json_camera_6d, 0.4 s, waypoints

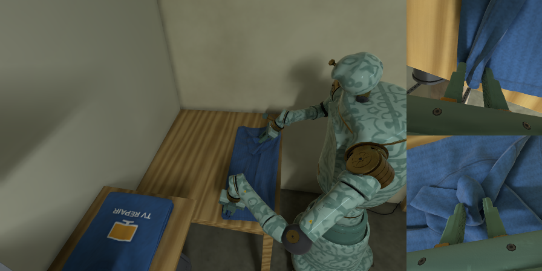R 334 21 1461, -49 55 68, 26 -65 71, 26. L 115 344 1145, -12 72 68, 96 26 -10, 24. Base. Camera 1042, -12 -76 -64
{"right": {"position": [0.334, 0.021, 1.461], "rotation": [-0.834, -0.522, -0.176, 0.257, -0.651, 0.714], "gripper": 0.026}, "left": {"position": [0.115, 0.344, 1.145], "rotation": [0.250, -0.645, 0.722, 0.961, 0.257, -0.103], "gripper": 0.024}, "base": [0.000, 0.000, 0.000]}

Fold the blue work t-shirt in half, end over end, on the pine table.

{"right": {"position": [0.335, 0.020, 1.460], "rotation": [-0.834, -0.523, -0.176, 0.257, -0.651, 0.714], "gripper": 0.026}, "left": {"position": [0.116, 0.345, 1.145], "rotation": [0.249, -0.645, 0.722, 0.961, 0.257, -0.102], "gripper": 0.024}, "base": [0.000, 0.000, 0.000]}
